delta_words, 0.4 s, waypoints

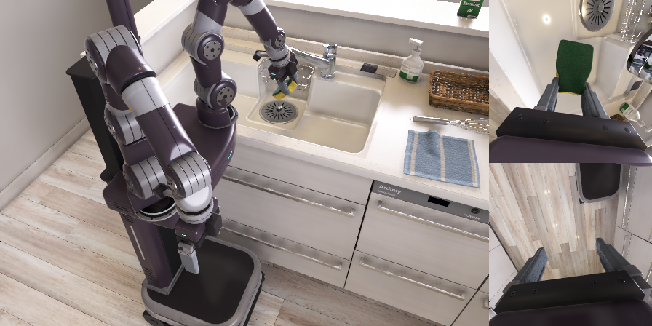R -117 730 483, 0 100 0, 38 0 93, 94. L 127 815 1197, 29 94 19, 60 -33 73, 43. Base. Camera 1781, -3 71 71, 100 4 0

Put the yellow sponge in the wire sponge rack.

R right 0 tipaway 0 L left 56 up 1 away 21 tipnear 2 ccw 17 close 2 B499500500
